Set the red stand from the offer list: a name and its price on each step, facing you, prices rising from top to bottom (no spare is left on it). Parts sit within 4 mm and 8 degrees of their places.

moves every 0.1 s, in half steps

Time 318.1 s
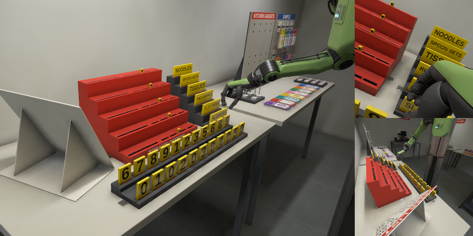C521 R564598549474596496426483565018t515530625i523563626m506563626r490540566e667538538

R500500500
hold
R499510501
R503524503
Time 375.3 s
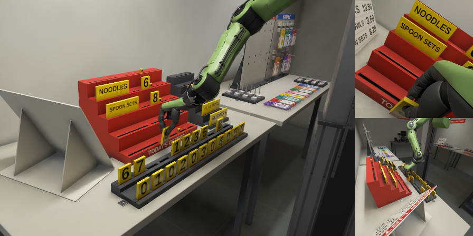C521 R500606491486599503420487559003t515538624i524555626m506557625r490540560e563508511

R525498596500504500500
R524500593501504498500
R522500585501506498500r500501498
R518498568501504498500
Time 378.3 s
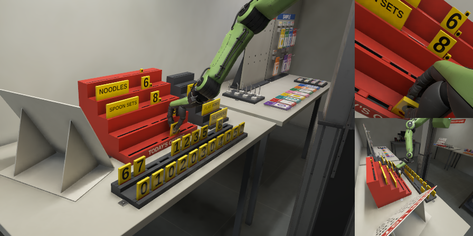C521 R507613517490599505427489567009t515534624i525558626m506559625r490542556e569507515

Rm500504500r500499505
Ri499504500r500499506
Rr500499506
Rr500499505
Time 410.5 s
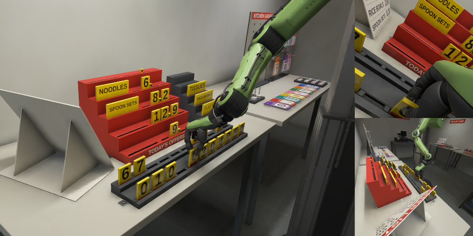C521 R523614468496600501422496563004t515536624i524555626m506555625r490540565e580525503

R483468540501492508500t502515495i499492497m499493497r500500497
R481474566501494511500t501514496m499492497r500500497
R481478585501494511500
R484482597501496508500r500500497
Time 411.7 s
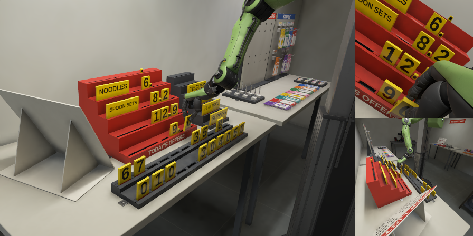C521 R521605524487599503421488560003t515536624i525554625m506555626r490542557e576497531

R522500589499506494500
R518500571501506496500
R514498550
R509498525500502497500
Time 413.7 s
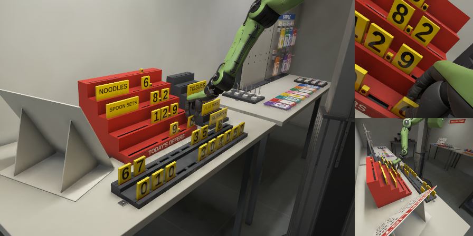C521 R525613540492600504424491564003t515537624i525554625m506555626r489543556e582503532

Rt502511496i498494498m500494497
R500500500t500504499i499498499m500498499
Rt500499500i500501500m500501500
Rt500498500i500502500m500502500
Rt500497500i500503500m500503500
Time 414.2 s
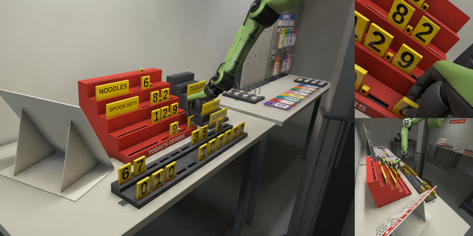C521 R525613540492600504424491564007t515534624i525556626m506557626r489543556e582503532

Rt500496500i500504500m500504500
Rt500494500i500507500m500507500r500498504
Rt500497500r501497506
Rt500499500r501497507
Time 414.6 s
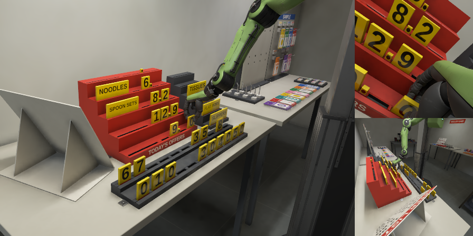C521 R525613540492600504424491564018t515530624i524563626m506563626r490540560e582503532

Ri499501500r501499506
hold
R500498500r500501503
R500494500
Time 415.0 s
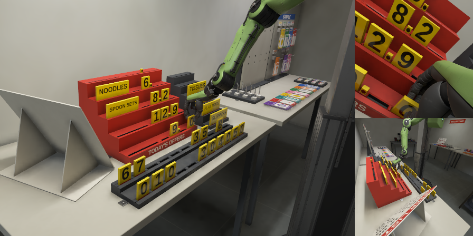C521 R525613540492600504424491564018t515530624i524563626m506564626r490540565e582503532

R500480500
R501468498500498503500
R505464481503498502500
R512470459506496502500
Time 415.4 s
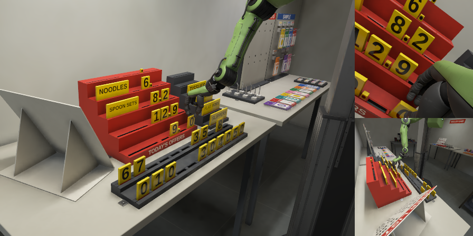C521 R526606538490599505423489563018t515530624i523563626m506564626r490541566e579497534

R522478433510494500500
R528488413511492499500
R532494402512494497500
R534500402511496496500
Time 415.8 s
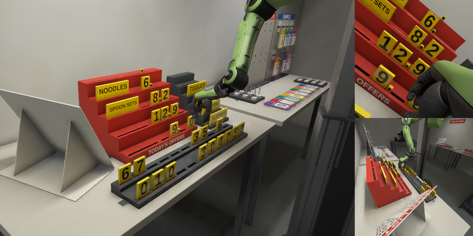C521 R532604520491599514420485558018t515530624i523563626m506564626r490541566e578498533

R534504402511498493500
R533508401510500490500
R529510406510502490500
R526510413509502489500
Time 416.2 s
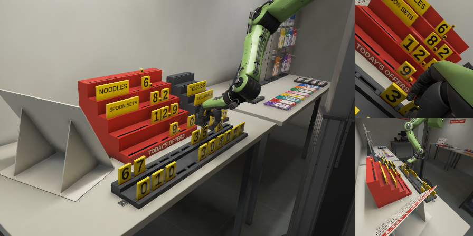C521 R538605502496598520420485558018t515530624i523563626m506564626r490541566e582510526

R522508431506502489500
R516506451505502491500
R510504475
hold
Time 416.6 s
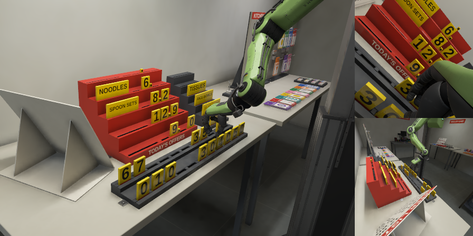C521 R542606491502597524419488558018t515530624i523563626m506564626r490541566e585518520

R500500500
hold
R500502500
R502508501494500501500
R503516502486498502500
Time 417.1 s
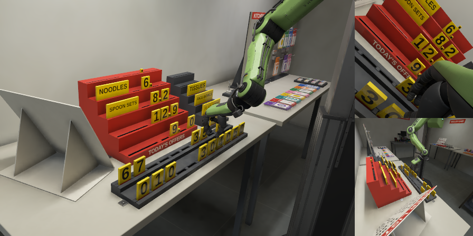C521 R542608491502598521419489558018t515530624i523563626m506564626r490541566e585518520

R502524504483500502500
R499532504484504500500t500504500i500495500m500495500
R499538502490508500500t500505500m500494500
R498538499496512499500t500505500i500494500m500494500
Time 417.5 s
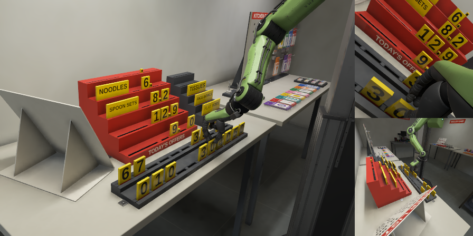C521 R542615492502599512422494562011t515534624i524559626m506559626r490541566e587518520

R500524497t500505500i500494500m500494499
Rt500504500i500494500m500494499
R500500500i500494500m500494500
R500498503t500504499i500498499m500498499
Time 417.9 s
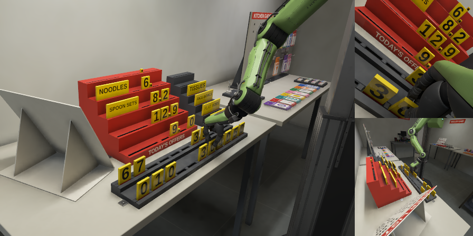C521 R542617491503599512423495564005t515535625i524555626m507555626r490541566e588521518

R500482500500494500500t501511496i499496497m499497497r500500498
R501466496502488501500t502517494i498495497m499495496r500500497
R503460477502482497500i498494497
R505462455504480495500i498492497m500493497r500500497
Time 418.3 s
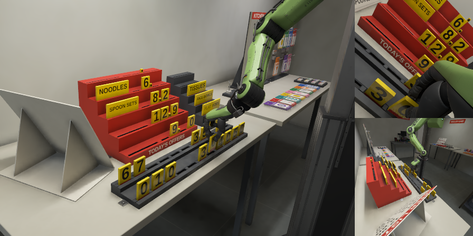C521 R542610488502599513417495556003t515537624i524556626m506556625r490541563e586517521

R488462432504478495500t501514495r500500497
R466464417504476498500
R451464410503478500500r500500497
R444462412502478501500
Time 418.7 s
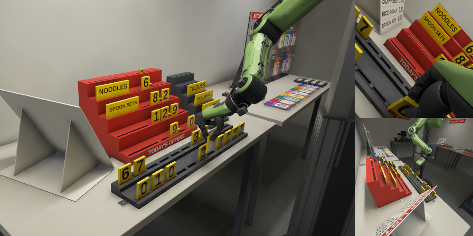C521 R535602471501599516409494542003t515537624i524555625m507556625r490541560e581519515

R443462414500480503500t502514495r500501497
R442460416500480503500
R442460416502480501500
R444458417502480501500r500501498
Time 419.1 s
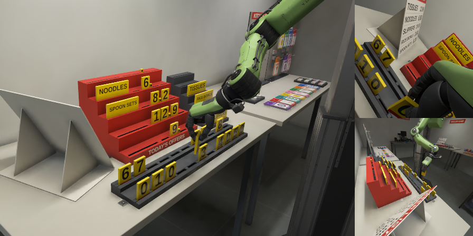C521 R522594453498599517404493527003t515537624i524555625m507556625r490542557e575520504

R443458417499480502500
R443456417499480502500
R442456418499480502500
R442454418499480502500
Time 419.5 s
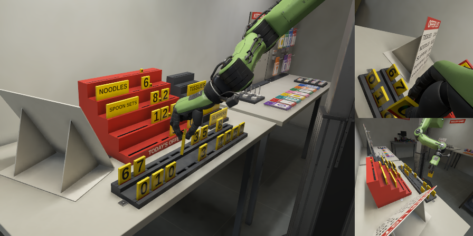C521 R510585435494599516401492513003t515537624i524555625m507556625r490542556e570521492

R445454418499480502500
R447454419499480502500
R445452421499480502500
R445452421497480500500
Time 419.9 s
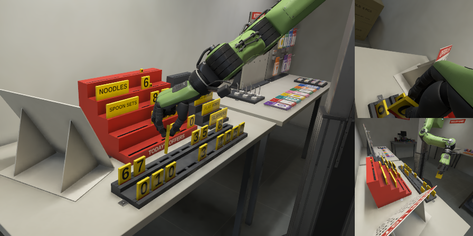C521 R500576420492599515400492500003t515537624i524555625m507556625r490542556e566520477

R450452422496480502500
R453456427496482502500
R464464443496484502500
R473472460499488502500
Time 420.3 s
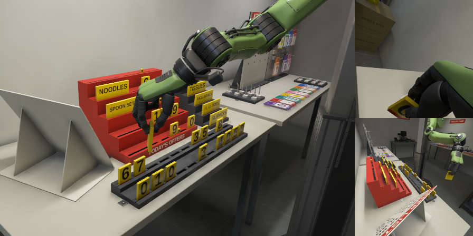C521 R489567404490599511401491486003t515537624i524555625m507556625r490542556e563517463

R485484480
hold
R502500501
R502500501499500502500
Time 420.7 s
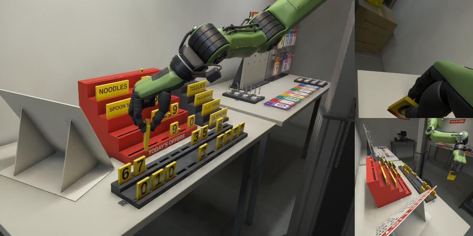C521 R488566402489599511402491485003t515537624i524555625m507556625r490542556e562515460

hold
hold
hold
B500500494
B500500485
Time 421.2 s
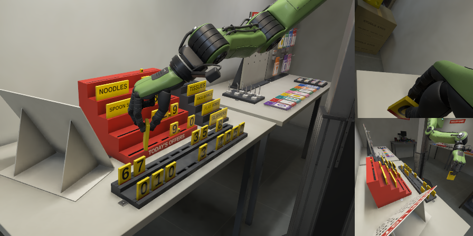C521 R487566404489599511401491486003t515537624i524555625m507556625r490542556e562516461

B500500472
B500500462
R499500504 B499500452
B499500443
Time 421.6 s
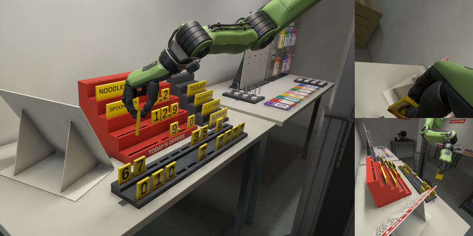C521 R480566427490599512400491498003t515537624i524555625m507556625r490542556e561516473

B500500435
B500500429
R500500500 B499500425
B499500421
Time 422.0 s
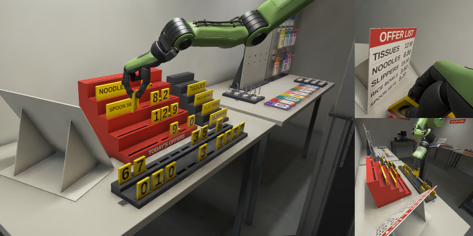C521 R474566468493599514402491519003t515537624i524555625m507556625r490542556e563516495

R501498503 B500500419
B500500418
B499500420
B499500423
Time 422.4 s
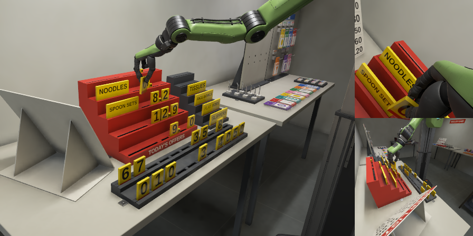C521 R477566515497599515409490541003t515537624i524555625m507556625r490542556e571515520

B499500428
B500500434
B500500442
R500498498 B500500450
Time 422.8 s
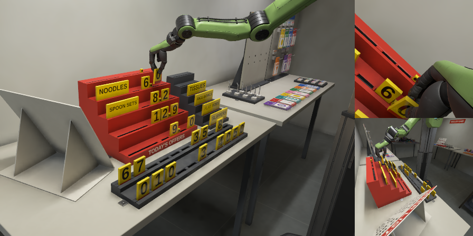C521 R488566551499599515419490558003t515537624i524555625m507556625r490542556e581515539

B499500460
R500498498 B499500470
B500500482
R500498498 B500500492
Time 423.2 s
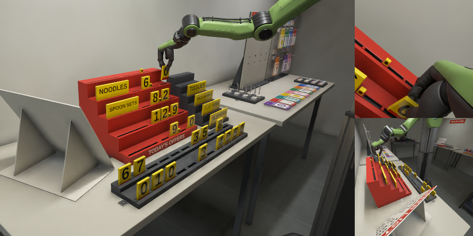C521 R495566565500599515424490564003t515537624i524555625m507556625r490542556e588515547

R499500494
R499500496
hold
hold
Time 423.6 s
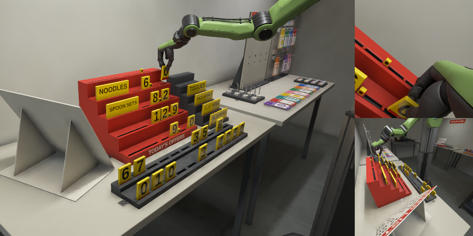C521 R495566565501599515424491564003t515537624i524555625m507556625r490542556e588516547

hold
hold
hold
R494504503499500496500
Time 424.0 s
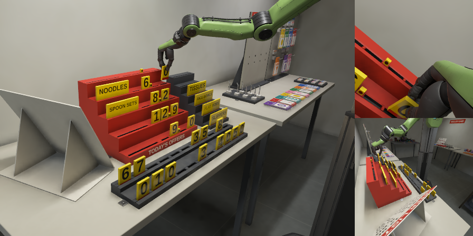C521 R495566565501599515424491564003t515537624i524555625m507556625r490542556e588516547

R491508508499500494500
R491514508499500494500
R495520505497500496500
R496518503
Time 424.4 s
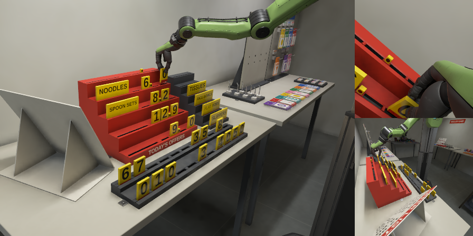C521 R493569566505599514423495564003t515537624i524555625m507556625r490542556e584514545

R500514502
R500512500
R500512500498500498500
R498514500
